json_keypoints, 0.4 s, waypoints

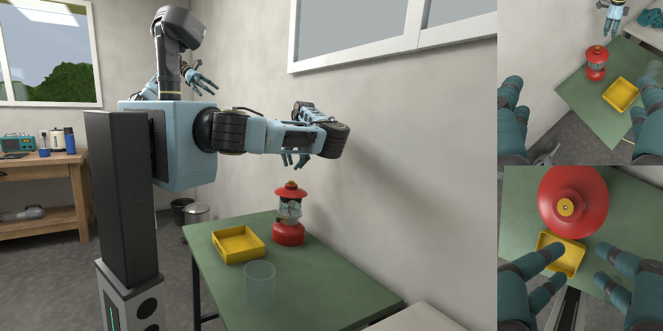R 525 -132 372, 1 14 -99, -1 -99 -14, 29, tips 19 -23 130, 19 23 130, -19 23 130, -19 -23 130. L 469 340 675, 35 -70 -62, -92 -39 -8, 112, tips 19 66 131, 19 -66 131, -19 -66 131, -19 66 131. Base. Camera -348 -670 600, 72 65 -23, 67 -74 2
{"right": {"points": [523.7, -149.1, 490.8, 524.8, -107.9, 375.4, 524.4, -156.9, 368.5], "thumb": [18.6, -22.8, 130.2], "index": [18.6, 22.9, 130.2], "middle": [-18.6, 22.9, 130.2], "ring": [-18.6, -22.8, 130.2]}, "left": {"points": [427.0, 424.6, 749.0, 408.3, 314.6, 669.8, 529.2, 365.7, 679.7], "thumb": [18.6, 66.1, 131.0], "index": [18.6, -66.2, 131.0], "middle": [-18.6, -66.2, 131.0], "ring": [-18.6, 66.2, 131.0]}, "base": [0.0, 0.0, 0.000]}

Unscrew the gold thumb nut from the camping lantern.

{"right": {"points": [559.7, -88.3, 432.8, 572.1, -64.0, 312.8, 547.5, -112.0, 312.7], "thumb": [18.6, -24.9, 130.7], "index": [18.6, 25.6, 130.3], "middle": [-18.6, 25.6, 130.3], "ring": [-18.6, -25.5, 130.3]}, "left": {"points": [427.1, 425.3, 749.0, 408.3, 315.2, 669.7, 529.3, 366.3, 679.6]}, "base": [-0.1, 0.3, 0.000]}
